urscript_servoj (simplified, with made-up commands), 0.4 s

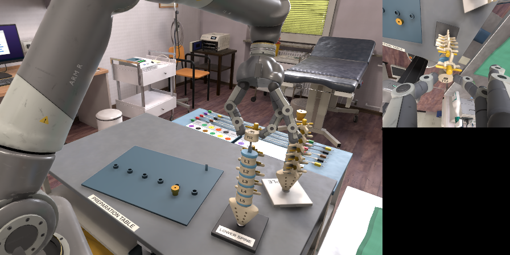R joints -17 28 -16 77 -41 112 19, 587 -3 1112, -27 -22 -94, 59 -81 2, 31, tips 0 -30 175, 30 106 172, 0 25 177, -30 94 176. Torso joints 720. Base. Camera 111 -409 1405, 52 74 -43, 82 -57 1
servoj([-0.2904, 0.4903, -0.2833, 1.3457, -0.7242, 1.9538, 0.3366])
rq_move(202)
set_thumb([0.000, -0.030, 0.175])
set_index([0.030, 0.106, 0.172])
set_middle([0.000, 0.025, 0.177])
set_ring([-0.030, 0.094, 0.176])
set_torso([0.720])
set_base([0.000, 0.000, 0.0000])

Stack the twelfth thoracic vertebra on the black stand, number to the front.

servoj([-0.2770, 0.4368, -0.2699, 1.4320, -0.6307, 1.8042, 0.3943])
rq_move(227)
set_thumb([0.000, -0.018, 0.172])
set_index([0.030, 0.107, 0.171])
set_middle([0.000, 0.009, 0.172])
set_base([0.000, 0.000, -0.0001])
